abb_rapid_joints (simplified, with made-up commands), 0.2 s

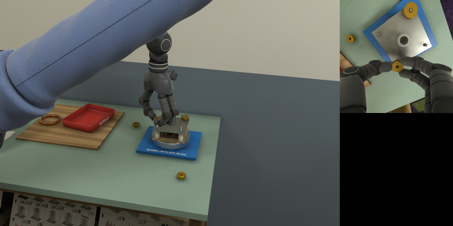R joints 19 126 -29 126 -63 23 -96, 408 -660 105, 1 0 -100, -84 -54 -1, 14, tips 0 -20 158, 15 17 160, -15 16 160. Torso joints 495. Base. Camera -600 -508 620, 89 -17 -43, -17 -98 4
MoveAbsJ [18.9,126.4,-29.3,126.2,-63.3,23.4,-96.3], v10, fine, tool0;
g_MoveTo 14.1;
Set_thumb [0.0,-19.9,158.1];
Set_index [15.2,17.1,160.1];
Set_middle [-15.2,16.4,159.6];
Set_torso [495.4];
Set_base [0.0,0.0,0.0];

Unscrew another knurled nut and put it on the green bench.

MoveAbsJ [19.0,127.0,-28.3,126.7,-63.7,24.4,-96.2], v60, fine, tool0;
g_MoveTo 0.1;
Set_thumb [0.0,-15.0,155.7];
Set_index [15.2,12.0,157.9];
Set_middle [-15.2,13.1,158.3];
